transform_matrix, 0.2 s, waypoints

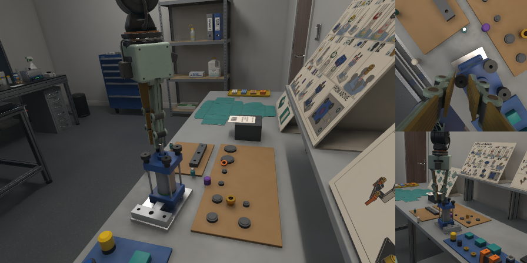R 631 187 986, 0 0 -100, 46 -89 0, 24. Camera 707 -368 1248, 6 91 -42, 99 -9 -5
matrix: 0.886 0.465 -0.003 0.631 0.465 -0.886 -0.002 0.187 -0.003 0.001 -1.000 0.986; gripper: 0.024

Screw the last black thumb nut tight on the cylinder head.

matrix: 0.885 0.465 0.000 0.631 0.465 -0.885 0.002 0.187 0.001 -0.002 -1.000 0.988; gripper: 0.014
